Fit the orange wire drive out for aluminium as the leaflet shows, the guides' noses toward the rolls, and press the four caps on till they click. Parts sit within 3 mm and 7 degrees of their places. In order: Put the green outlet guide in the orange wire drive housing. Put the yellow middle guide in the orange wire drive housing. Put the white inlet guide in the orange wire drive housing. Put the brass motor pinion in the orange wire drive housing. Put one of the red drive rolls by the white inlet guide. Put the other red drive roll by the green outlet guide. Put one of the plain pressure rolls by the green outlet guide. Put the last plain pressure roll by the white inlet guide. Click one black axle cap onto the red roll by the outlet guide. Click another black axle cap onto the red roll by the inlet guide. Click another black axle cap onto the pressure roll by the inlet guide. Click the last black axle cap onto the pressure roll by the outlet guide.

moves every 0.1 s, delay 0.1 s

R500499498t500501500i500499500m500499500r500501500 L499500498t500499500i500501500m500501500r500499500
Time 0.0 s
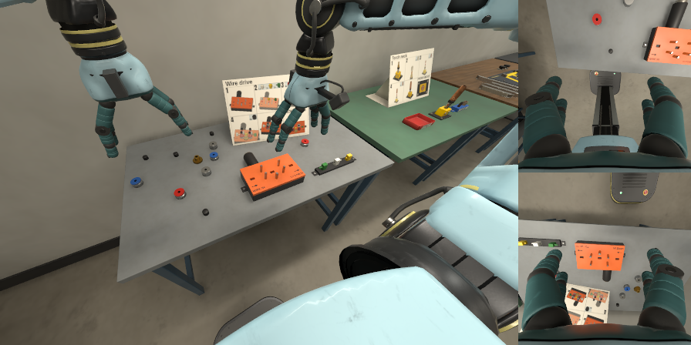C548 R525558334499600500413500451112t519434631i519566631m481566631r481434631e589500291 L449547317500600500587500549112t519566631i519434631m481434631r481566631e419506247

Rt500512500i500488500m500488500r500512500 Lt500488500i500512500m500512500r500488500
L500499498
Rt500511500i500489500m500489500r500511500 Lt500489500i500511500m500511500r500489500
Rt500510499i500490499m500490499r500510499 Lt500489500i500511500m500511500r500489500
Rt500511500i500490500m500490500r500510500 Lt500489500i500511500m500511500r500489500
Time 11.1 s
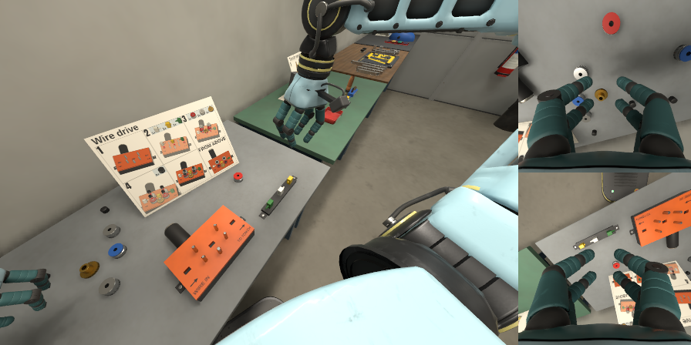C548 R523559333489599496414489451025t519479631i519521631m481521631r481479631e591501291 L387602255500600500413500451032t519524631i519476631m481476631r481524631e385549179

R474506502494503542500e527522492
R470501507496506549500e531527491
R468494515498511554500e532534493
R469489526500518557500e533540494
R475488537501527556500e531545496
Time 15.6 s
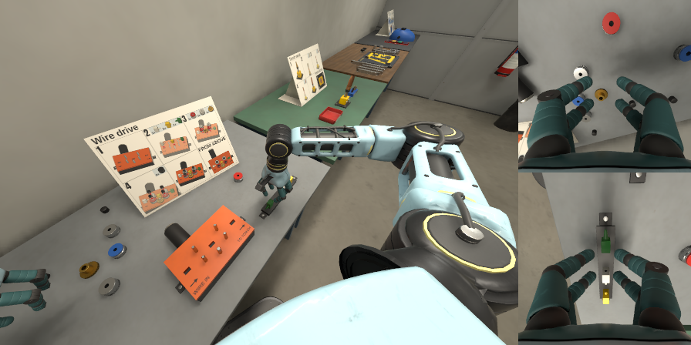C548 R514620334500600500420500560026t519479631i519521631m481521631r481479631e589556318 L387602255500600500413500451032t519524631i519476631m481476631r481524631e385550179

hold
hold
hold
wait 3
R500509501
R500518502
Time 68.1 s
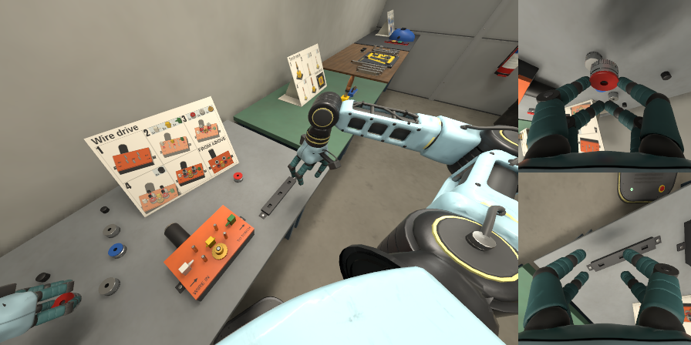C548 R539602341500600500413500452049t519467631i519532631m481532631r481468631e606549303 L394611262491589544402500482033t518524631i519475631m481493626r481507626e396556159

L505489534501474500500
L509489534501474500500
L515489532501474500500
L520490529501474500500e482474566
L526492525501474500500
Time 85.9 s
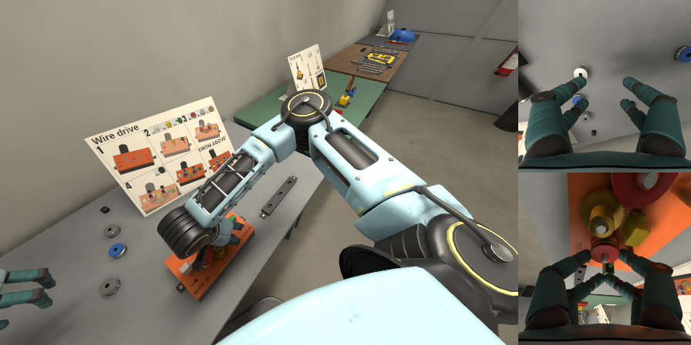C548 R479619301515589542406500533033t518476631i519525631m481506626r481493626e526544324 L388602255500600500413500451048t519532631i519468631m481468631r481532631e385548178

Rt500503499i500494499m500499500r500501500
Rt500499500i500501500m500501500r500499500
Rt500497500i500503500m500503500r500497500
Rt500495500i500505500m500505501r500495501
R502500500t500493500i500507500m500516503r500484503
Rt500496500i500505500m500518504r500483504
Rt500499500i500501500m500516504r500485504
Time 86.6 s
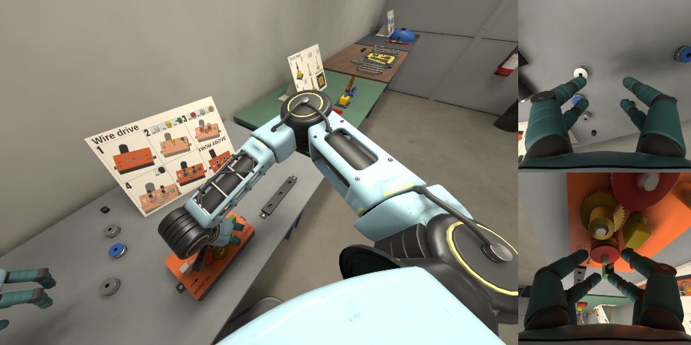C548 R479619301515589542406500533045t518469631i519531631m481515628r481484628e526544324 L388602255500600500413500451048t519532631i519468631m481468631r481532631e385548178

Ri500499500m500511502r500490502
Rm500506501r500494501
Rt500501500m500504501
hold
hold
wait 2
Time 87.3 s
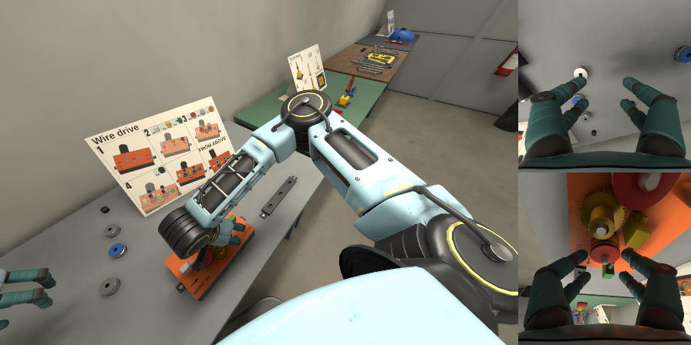C548 R479619301515589542406500533044t518470631i519530631m481530631r481471631e526544324 L388602255500600500413500451048t519532631i519468631m481468631r481532631e385548178

hold
R502487500 L499503511500499500500
R504475501500499500500 L497506523500497500500
R515468508496494500500 L494511538500493500500e490487541
R527468517493488500500 L492514548500490500500
R541472525490483499500 L490517556500488501500
R549477530489480499500e586486508 L490518561500487501500
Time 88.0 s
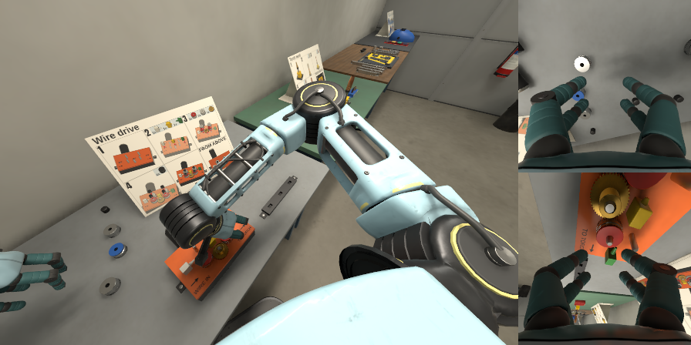C548 R482611303513591540404501528044t518470631i519530631m481530631r481471631e534540326 L386605265501600500416500446048t519532631i519468631m481468631r481532631e382545189

R553481531488480499500e593491500 L490520563500486501500
R554484532488479499500 L489521563501485501500
R554487532488479499500 L489523562501485501500
R555490533488479499500 L489523561502486501500
R556492533488479499500 L491522556502487501500
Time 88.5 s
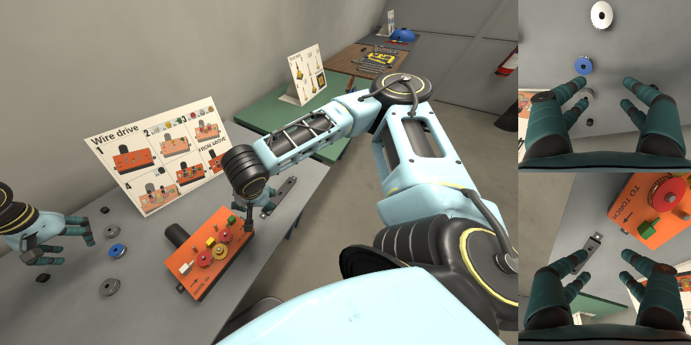C548 R500603315504596528400504500044t518470631i519530631m481530631r481471631e569537326 L381613288501600498427499431048t519532631i519468631m481468631r481532631e381543214

R556495533488480499500 L492521550502489501500
R556497533488480499500 L494522537501491501500
R555499533489480499500 L496523525501494501500
R552500531489480498500 L498521513e509509519
R548501529490482498500 L499517505
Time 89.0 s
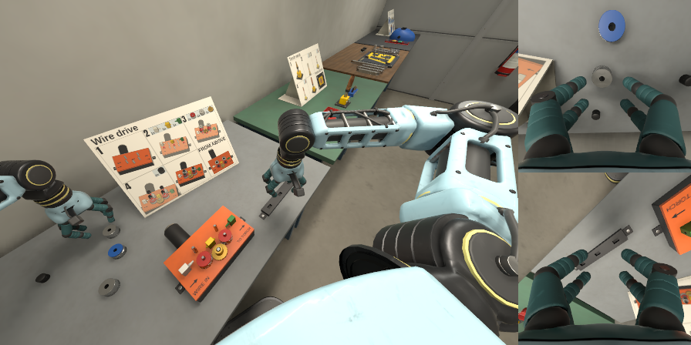C548 R521601328499599512404503472044t518470631i519530631m481530631r481471631e597544311 L377622306501600498438499421048t519532631i519468631m481468631r481532631e387548233

R541501525492484499500 L499511501
R534501521493488499500
R526501515496492499500 L500502499
R519501510
hold
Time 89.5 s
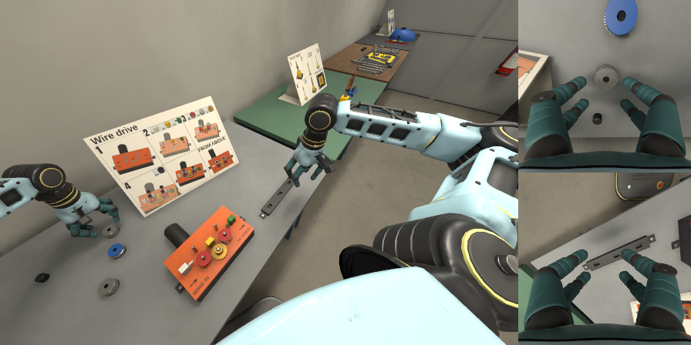C548 R537601338499600501412500453044t518470631i519530631m481530631r481471631e606547303 L377626308500600499439499421048t519532631i519468631m481468631r481532631e388549236

R505500502
hold
hold
hold
hold
hold
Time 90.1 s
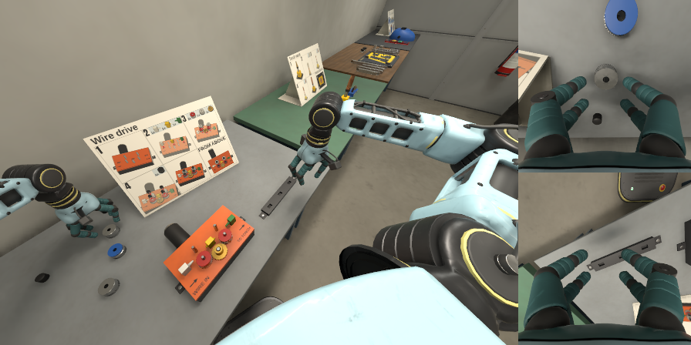C548 R539602340500600500412500452044t518470631i519530631m481530631r481471631e606548302 L377626308500600499439499421048t519532631i519468631m481468631r481532631e388549236

hold
L499500498
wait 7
L498506500501499500500
L496512501
L496516501
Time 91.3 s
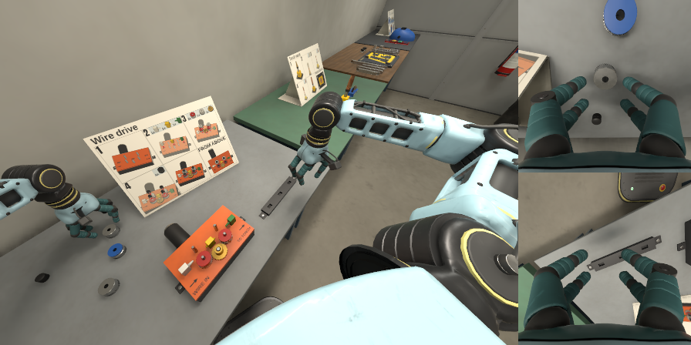C548 R539602340500600500412500452044t518470631i519530631m481530631r481471631e606548302 L376627308500600499439499421048t519532631i519468631m481468631r481532631e388550236

L497516500501499500500t500494500i500506500m500506500r500494500
L499513499t500488500i500512500m500512500r500488500
R500499498 L500508499t500488500i500512500
L500504499t500498500i500503500m500503500r500497500
Lt500496498i500508497m500505498r500494498
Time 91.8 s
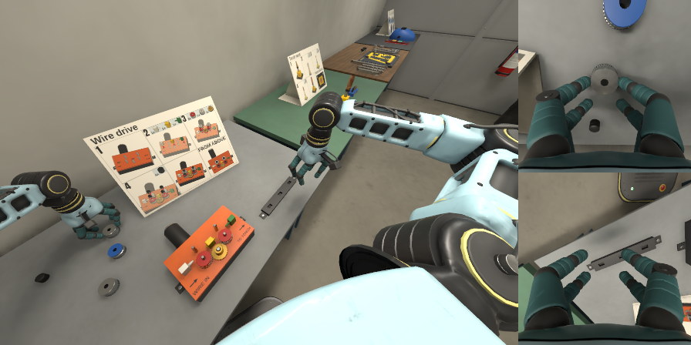C548 R539602340500600500412500452044t518470631i519530631m481530631r481471631e606548302 L375632309500600500440500420034t519525631i519474631m481476631r481524631e389553237

Lt500491497i500515495m500511496r500488496
Lt500488496i500519493m500515494r500484494
Lm500512496r500488496
Lt500485496i500520494m500510497r500491497
Lm500505499
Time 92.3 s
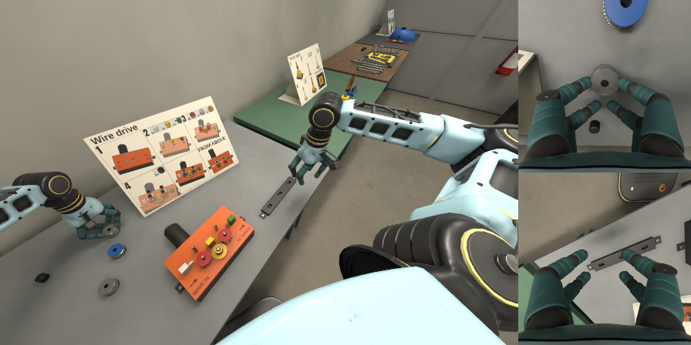C548 R539602340500600500412500452044t518470631i519530631m481530631r481471631e606548302 L375633309500600500440500420032t519524630i519476630m481490626r481510626e389553237

Lt500486496
hold
hold
L501488499
L504476499
L512461499
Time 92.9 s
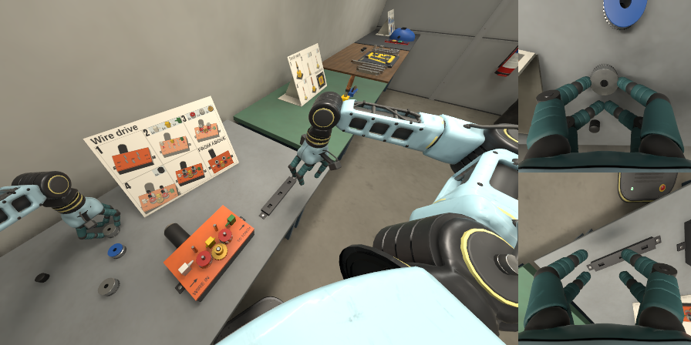C548 R539602340500600500412500452044t518470631i519530631m481530631r481471631e606548302 L375632309500600500440500420032t519523630i519475631m481493626r481507626e389553237

L524452497e495475491
L541454496e496475493
L555460496i500522493e499476496
L565468496e502479501
L570473496
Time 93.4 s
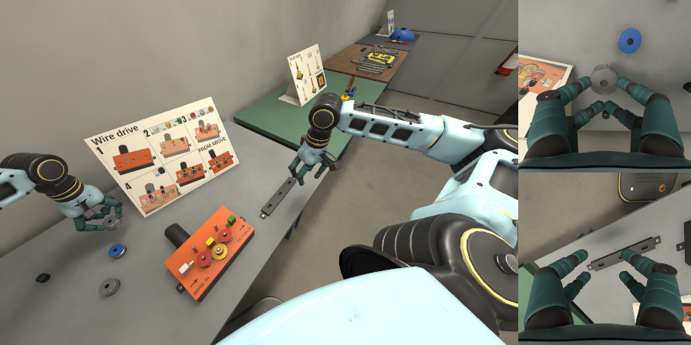C548 R539602340500600500412500452044t518470631i519530631m481530631r481471631e606548302 L388616308499600501440500420032t519523630i519475631m481493626r481507626e387545233

L573476496
L574479495
L575483495
L575487495e515490522
L576490496499501499500e518491525
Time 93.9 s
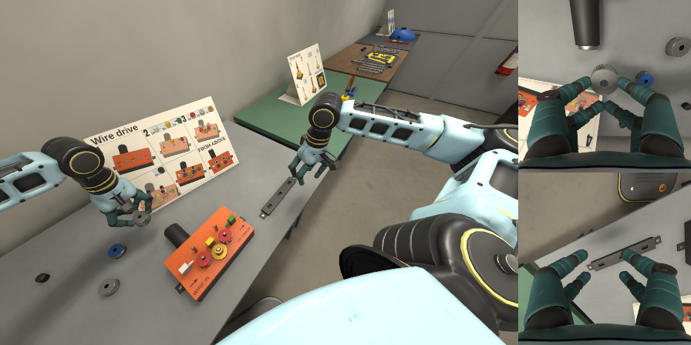C548 R539602340500600500412500452044t518470631i519530631m481530631r481471631e606548302 L416608308499600501440500420032t519523630i519475631m481493626r481507626e389539236

L576494496e522492529
L576498495e526495532
L575500495e528497532
L570502495e530498531
L564502496
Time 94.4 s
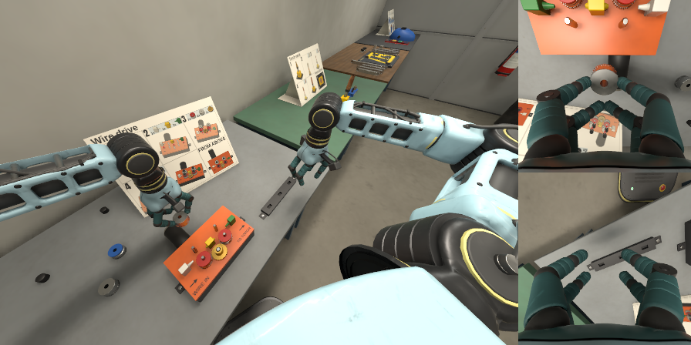C548 R539602340500600500412500452044t518470631i519530631m481530631r481471631e606548302 L445606307499600500440499420032t519523630i519475631m481493626r481507626e398536247

L553503496
L543504496
L528506497
L515508498
L506507498
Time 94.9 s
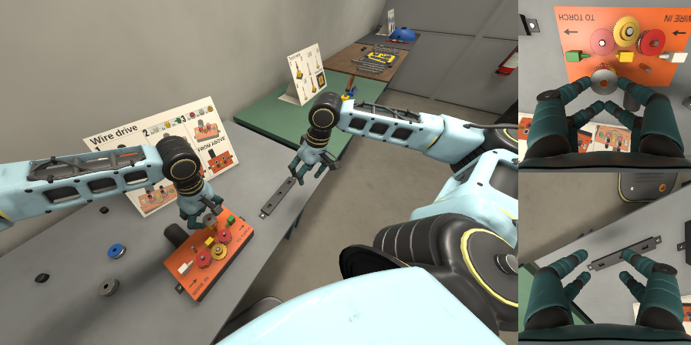C548 R539602340500600500412500452044t518470631i519530631m481530631r481471631e606548302 L464608306499600500440499420032t519523630i519475631m481493626r481507626e407536256

hold
hold
hold
hold
hold
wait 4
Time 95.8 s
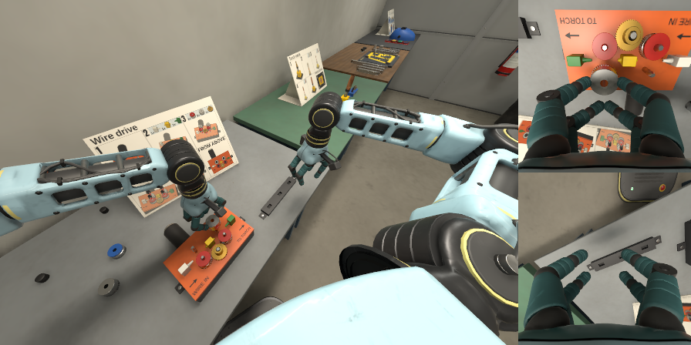C548 R539602340500600500412500452044t518470631i519530631m481530631r481471631e606548302 L465610306500600500440500420032t519523630i519475631m481493626r481507626e408537257

L499501499
L499502499
L499504499
L500505498
L500506498
L500508498
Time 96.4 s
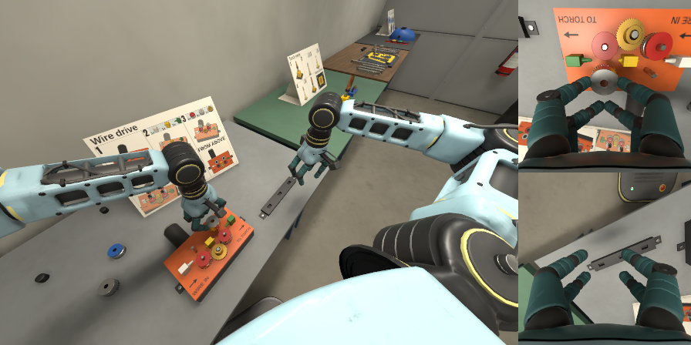C548 R539602340500600500412500452044t518470631i519530631m481530631r481471631e606548302 L465611306500600500440500420032t519523630i519475631m481493626r481507626e408537257

L500511498
L499513498
L499514498
L499514499
L500514499
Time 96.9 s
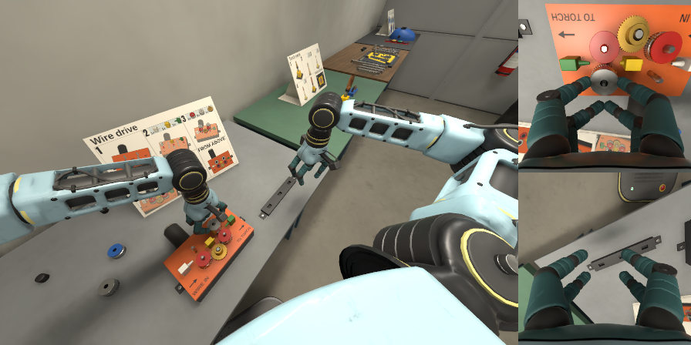C548 R539602340500600500412500452044t518470631i519530631m481530631r481471631e606548302 L465616306500600500440500420032t519523630i519475631m481493626r481507626e409540258

L500511499e502504502
L500509498e502503502
Le501502501
L500503498t500490498i500517495r500499500
Lt500497500i500506499m500501500
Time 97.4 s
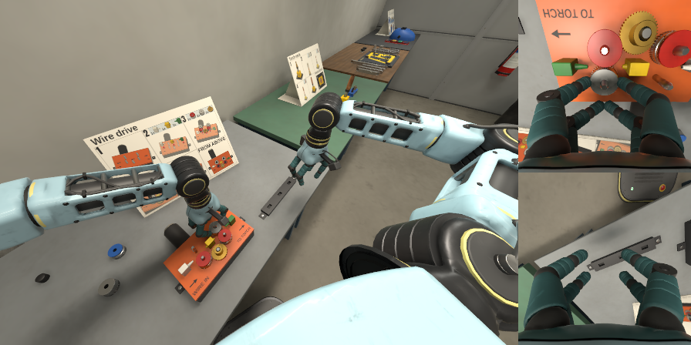C548 R539602340500600500412500452044t518470631i519530631m481530631r481471631e606548302 L465621306500600500440500420032t519523630i519475631m481493626r481507626e409542259

L499500499t500501500i500499500m500499500r500501500
Lt500503499i500497500m500497500r500503500
Lt500505499i500495500m500495500r500505500
Lt500508500i500492500m500484503r500517503
Lt500505501i500495500m500482504r500518504
Lt500501501i500499500m500484504r500516504
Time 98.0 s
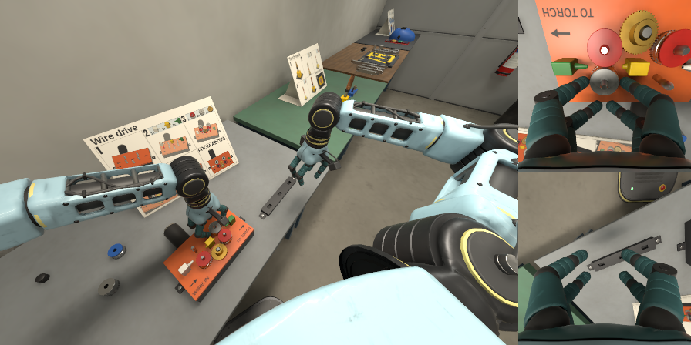C548 R539602340500600500412500452044t518470631i519530631m481530631r481471631e606548302 L465621306500600500440500420042t519529630i519470631m481487626r481512627e409542259

L500499498m500490503r500510503
Lt500499500m500494502r500506501
hold
hold
hold
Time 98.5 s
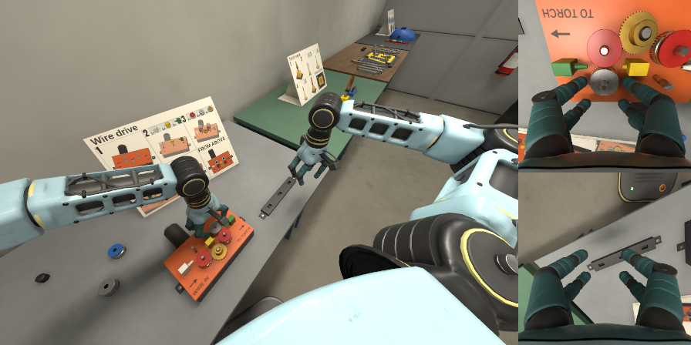C548 R539602340500600500412500452044t518470631i519530631m481530631r481471631e606548302 L465621306500600500440500420045t519531631i519469631m481471631r481529631e409542259

Lm500499500r500501500
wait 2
L499487498
L495475496
L481471489e483482484
L464476480
L450484472
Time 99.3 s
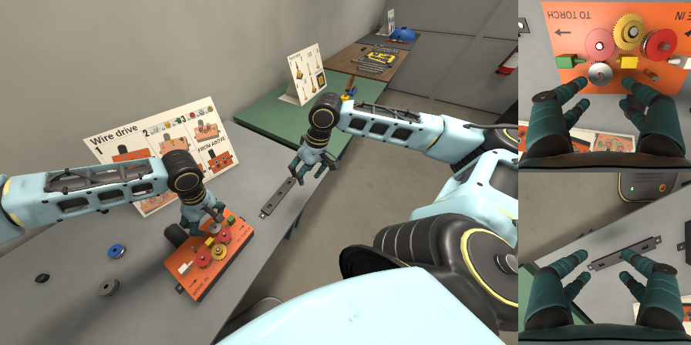C548 R539602340500600500412500452044t518470631i519530631m481530631r481471631e606548302 L462614304500600500440500420045t519531631i519469631m481470631r481530631e407539257

L441490467t500502500i500498500m500498500r500502500
L437495464e458496448
L436499463e461499444
L436503464e466502443
L436506464e469506439
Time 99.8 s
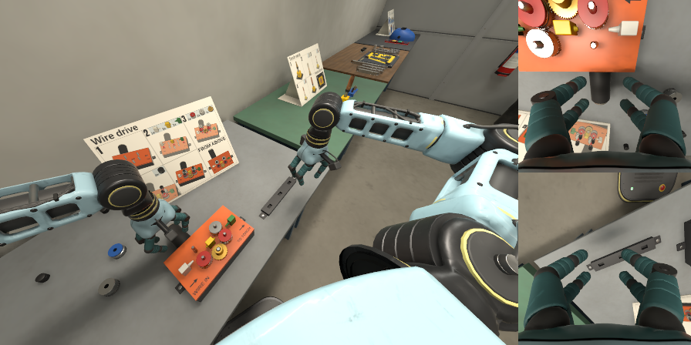C548 R539602340500600500412500452044t518470631i519530631m481530631r481471631e606548302 L439611292500600501439501420048t519532631i519468631m481468631r481532631e391536239

L436510464e475509440
L436513464e480512441
L437516464e485512442
L438517465
L443518467
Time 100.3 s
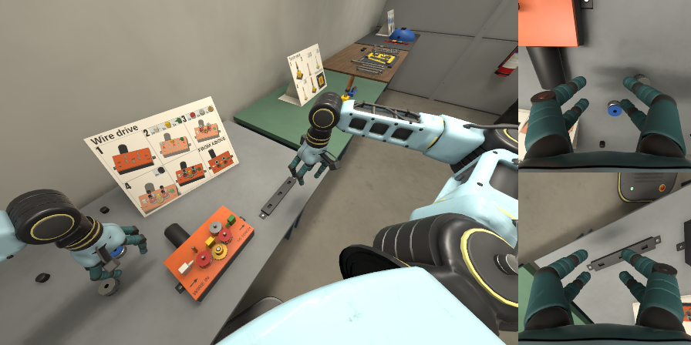C548 R539602340500600500412500452044t518470631i519530631m481530631r481471631e606548302 L415615279501600500439501420049t519532631i519467631m481468631r481532631e382539215

L449517470
L461520477
L472522484
L484521491
L493517495
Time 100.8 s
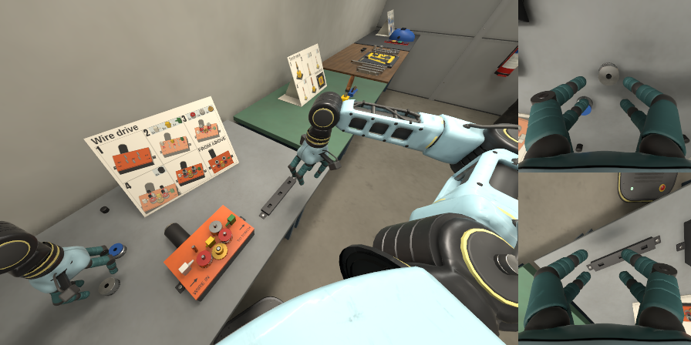C548 R539602340500600500412500452044t518470631i519530631m481530631r481471631e606548302 L398623270501600500440501420049t519532631i519467631m481468631r481532631e380544199

L498511497
hold
hold
hold
hold
hold
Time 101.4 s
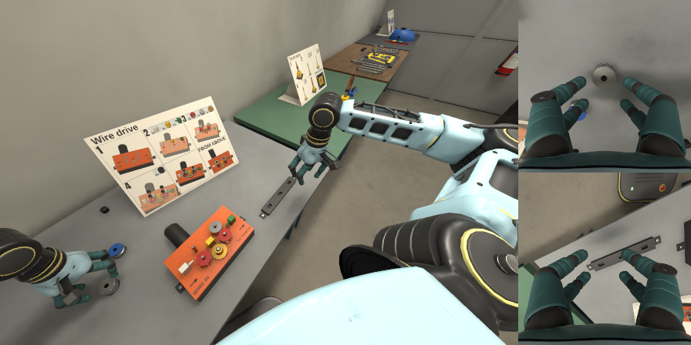C548 R539602340500600500412500452044t518470631i519530631m481530631r481471631e606548302 L397626269500600500440500420049t519532631i519467631m481468631r481532631e380546199

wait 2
L499506501500499500500
L497513502
L497517502
L499517501t500494500i500506500m500506500r500494500
L500513500t500488500i500512500m500512500r500488500
L500508500501500500500t500488500i500512500m500512500
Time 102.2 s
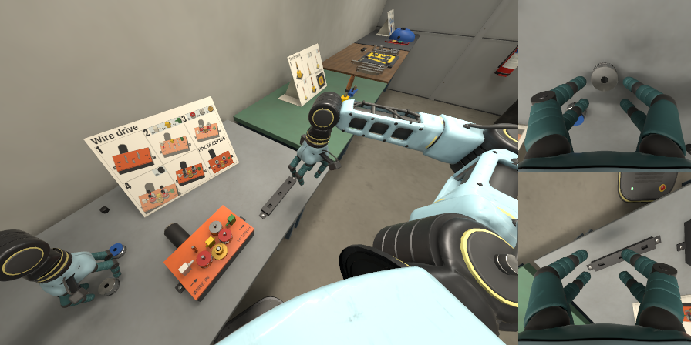C548 R539602340500600500412500452044t518470631i519530631m481530631r481471631e606548302 L396631270500600499440500420047t519532631i519468631m481469631r481531631e380547201

L500504499t500498499i500504499m500504499r500497499
Lt500496498i500508497m500507497r500494498
Lt500491497i500516495m500512495r500488496
Lt500488496i500519494m500516494r500484495
Lm500512496r500488496
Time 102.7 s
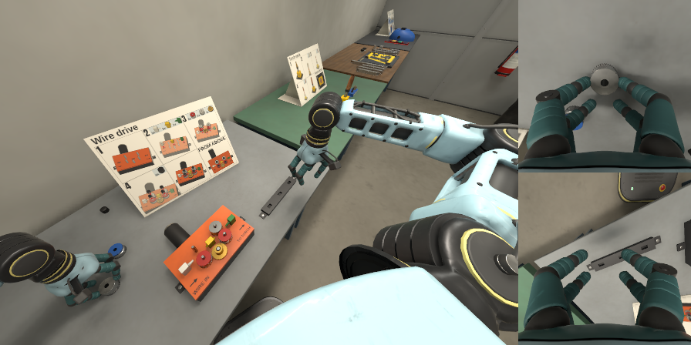C548 R539602340500600500412500452044t518470631i519530631m481530631r481471631e606548302 L396633270500600500440500420033t519525630i519475631m481482629r481519629e380548201

Lt500486496i500521493m500509497r500491497
Lm500504499r500496499
hold
hold
L501490499e500495499
L503478500e501491498
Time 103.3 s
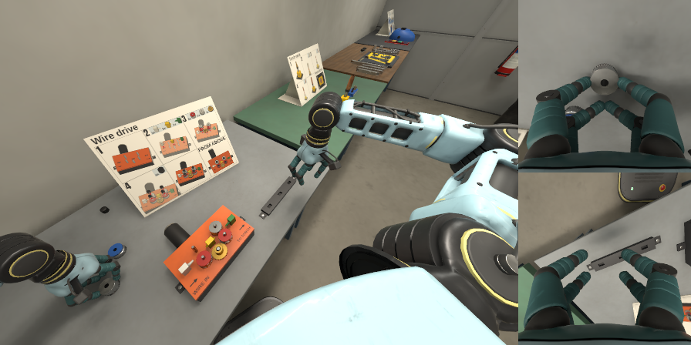C548 R539602340500600500412500452044t518470631i519530631m481530631r481471631e606548302 L396633270500600500440500420032t519524630i519475631m481493626r481507626e380548201

L509463502
L517453505
L531451510
L544455514
L554462518
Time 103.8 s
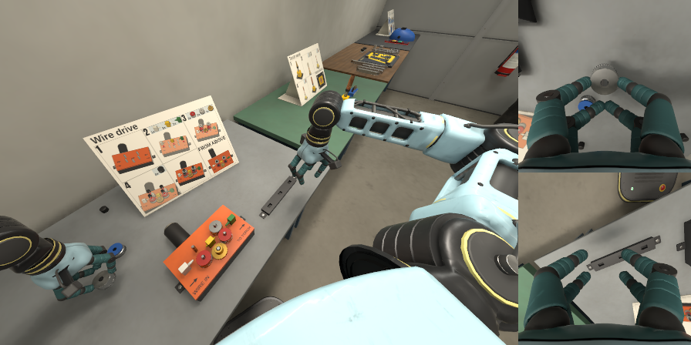C548 R539601340500600501412500452044t518470631i519530631m481530631r481471631e606548302 L402618272500600501440500420032t519524630i519475631m481493626r481507626e380543201

L561468520
L564475521e510481552
L567481522e513481555
L568487522500501499500e519482559
L567493522
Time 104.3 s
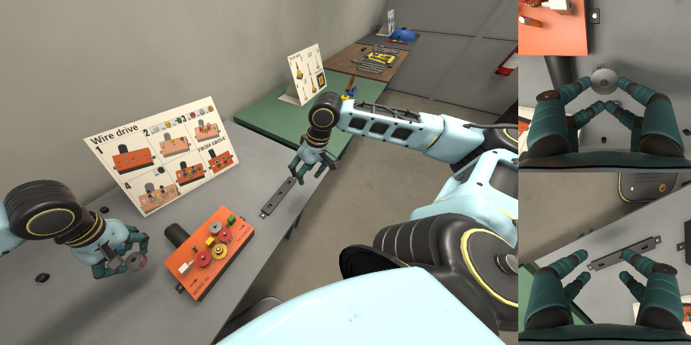C548 R539602340500600500412500452044t518470631i519530631m481530631r481471631e606548302 L425608281499600500440500420032t519524630i519475631m481493626r481507626e382537217

L563497520
L557500518
L549502515
L539504512
L526506508
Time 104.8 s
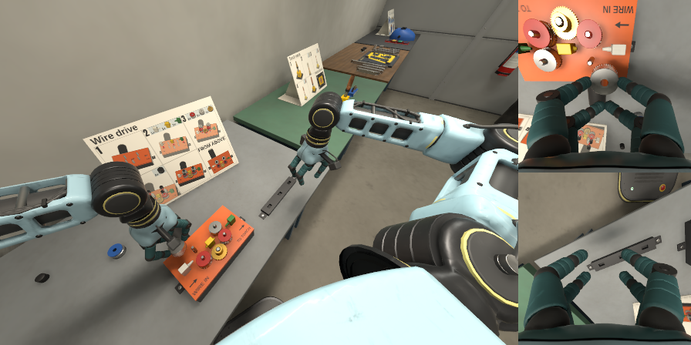C548 R539602340500600500412500452044t518470631i519530631m481530631r481471631e606548302 L447607288499600499440499420032t519524630i519475631m481493626r481507626e391533238

L515508503
L506507500
hold
hold
hold
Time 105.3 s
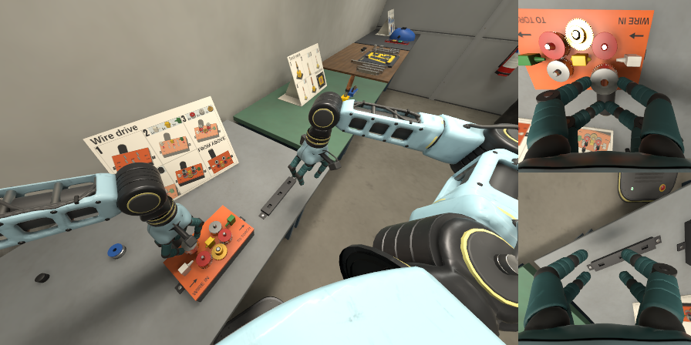C548 R539602340500600500412500452044t518470631i519530631m481530631r481471631e606548302 L453610290500600500440500420032t519524630i519475631m481493626r481507626e395535244

hold
L500499499
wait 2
L500500499
L500501499
L500503499
L500504499
L499505499
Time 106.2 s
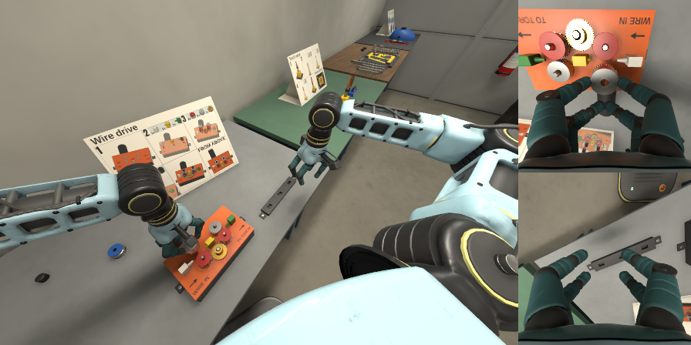C548 R539602340500600500412500452044t518470631i519530631m481530631r481471631e606548302 L453611290500600500440500420032t519524630i519475631m481493626r481507626e395535244

L499505499
L499508499e502502503
L500511498e503502504
L500513498
L500514499
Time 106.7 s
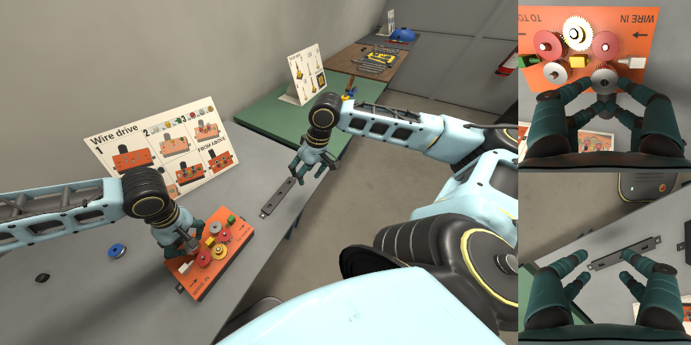C548 R539602340500600500412500452044t518470631i519530631m481530631r481471631e606548302 L453614291500600500440500420032t519524630i519475631m481493626r481507626e396536245

L500514499
L500514499
L500512499
L500509499
hold
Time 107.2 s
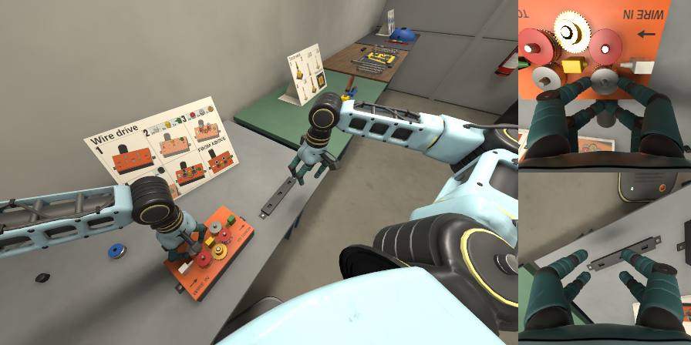C548 R539602340500600500412500452044t518470631i519530631m481530631r481471631e606548302 L453620291500600500440500420032t519524630i519476631m481493626r481507626e396538246

L500503498t500490498i500516496
Lt500497500i500505499m500501500r500499500
Lt500501500i500499500m500499500r500501500
L500500499t500503500i500497500m500497500r500503500
Lt500505500i500495500m500495501r500505501
Lt500508500i500493500m500483503r500516503
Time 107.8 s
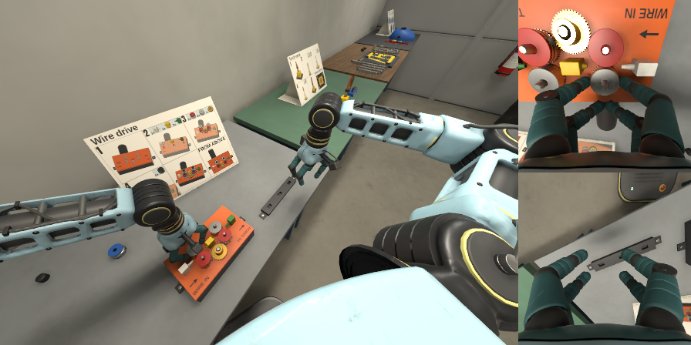C548 R539602340500600500412500452044t518470631i519530631m481530631r481471631e606548302 L453621291500600500440500420037t519527631i519473631m481492626r481509626e396539246

Lt500506500i500496500m500482504r500518504
Lt500501500i500499500m500483503r500516503
Lm500489502r500510502
Lr500506501
Lm500497501
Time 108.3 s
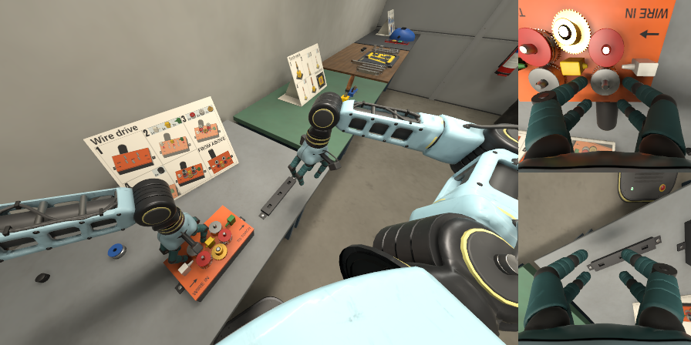C548 R539602340500600500412500452044t518470631i519530631m481530631r481471631e606548302 L453621291500600500440500420046t519531631i519469631m481472630r481528630e396539246

Lm500498501
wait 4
L498486498
L494473499500500501500
L479467503502500502500
L460471507503500504500
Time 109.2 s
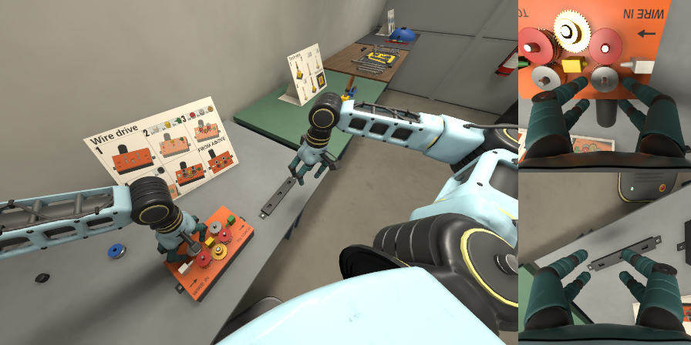C548 R539602340500600500412500452044t518470631i519530631m481530631r481471631e606548302 L452618290500600500440500420045t519531631i519470631m481469631r481530631e395538245

L443480511503500505500e483490472
L432488513504500506500t500496500i500505500m500505500r500496500e482493469
L427493514504500506500
L425496515504500506500t500496500m500505500r500496500
L424497515504500506500i500501500m500501500r500499500
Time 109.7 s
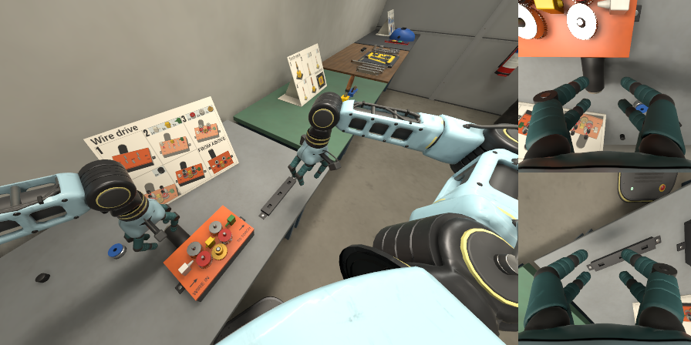C548 R539602340500600500412500452044t518470631i519530631m481530631r481471631e606548302 L432610295495600504439500420040t519528631i519472631m481472631r481528631e389534234

L424497516505500507500t500497500i500506499m500506499r500495499
L424499516505500507500i500502500m500502500r500498500e493502484
L424500518505499507500t500496500i500507499m500508499r500493499
L425502521505499507500t500501500i500499500m500500501r500501500
L426504524504500507500t500500501i500499501r500501501
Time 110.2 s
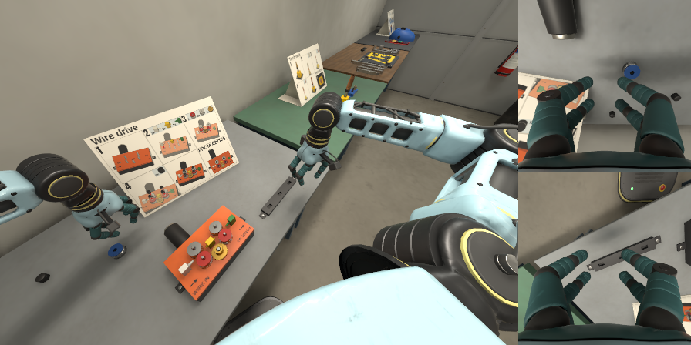C548 R539602340500600500412500452044t518470631i519530631m481530631r481471631e606548302 L403609302487599510439500420031t519524631i519477630m481477631r481523630e385536226

L429507528505500507500r500502501
L431511531505500507500m500498500
L436516536505500507500
L441520540505500507500e516521539
L448522542505500507500e522523543
